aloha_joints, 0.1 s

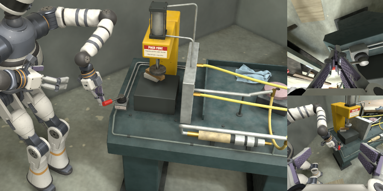R joints 150 73 64 109 -22 -58 124, 388 -157 1021, 11 90 -43, 98 -16 -10, 120. L joints 114 27 71 117 -114 -75 93, 406 73 728, 31 1 -95, 4 100 2, 0. Torso joints 389. Camera 1153 -873 1704, -38 69 -62, 88 47 -2
[1.987, 0.471, 1.247, 2.046, -1.990, -1.307, 1.626, 0.00, 2.612, 1.274, 1.110, 1.902, -0.388, -1.008, 2.165, 1.00, 0.389]

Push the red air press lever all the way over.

[1.981, 0.422, 1.254, 1.947, -2.010, -1.315, 1.683, 0.00, 2.610, 1.273, 1.109, 1.901, -0.387, -1.007, 2.163, 1.00, 0.390]
